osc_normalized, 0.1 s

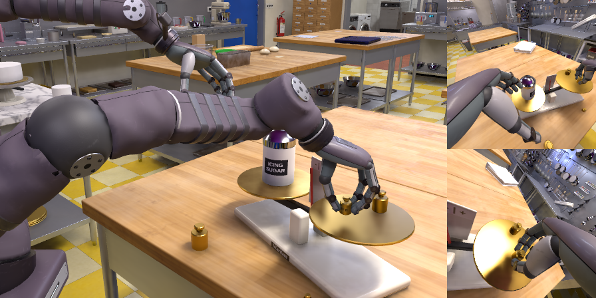R 764 130 184, 11 1 -99, 99 9 11, 15, tips 15 25 139, 21 55 141, 3 55 140, -12 50 136, -27 52 121. L 499 373 332, 25 -43 -87, -86 -50 0, 102, tips 15 17 139, 21 -101 140, 4 -100 141, -13 -101 136, -28 -104 121. Camera 522 -628 575, 1 94 -34, 100 -1 -1

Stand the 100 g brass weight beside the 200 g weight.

[0.002, -0.004, -0.037, 0.000, 0.000, 0.000, 1.00, 0.000, 0.000, 0.000, 0.000, 0.000, 0.000, 0.000, 0.000, 0.000, 0.000, 0.000, 0.000, 0.000, 0.000, 0.000, 0.000, 0.000, 0.000, 0.000, 0.000, 0.000, -0.80, 0.000, 0.000, 0.000, 0.000, 0.000, 0.000, 0.000, 0.000, 0.000, 0.000, 0.000, 0.000, 0.000, 0.000, 0.000]
